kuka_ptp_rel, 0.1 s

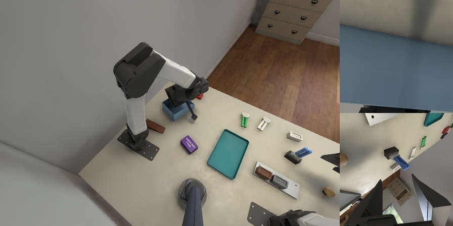R joints -41 -11 123 53 42 -27, 310 -368 119, 61 45 -65, -7 85 52, 75. L joints 25 7 125 51 135 93, 337 271 22, 26 66 -70, -92 39 2, 29. Camera -98 37 635, 49 29 -82, 51 -86 0

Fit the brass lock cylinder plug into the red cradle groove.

L: PTP_REL {A1 0.07, A2 -0.93, A3 0.00, A4 0.00, A5 -0.48, A6 -2.75}
L: GRIP(27.4)
